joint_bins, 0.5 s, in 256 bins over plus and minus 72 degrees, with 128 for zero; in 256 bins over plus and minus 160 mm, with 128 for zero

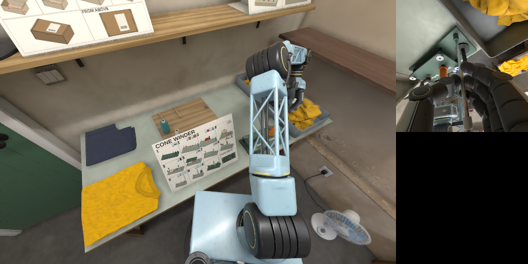R joints -6 59 -49 69 20 96 64, 691 -272 970, -57 -2 -82, -19 -97 16, 3, tips 0 -14 175, 30 5 176, 0 12 179, -30 5 176. Torso joints 454. Base. Camera 13 210 1596, 59 5 -81, 9 -100 0

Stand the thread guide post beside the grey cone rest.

128 130 129 128 129 126 128 0 128 125 129 128 129 128 128 131 129 128 130 129 128 128 128 128
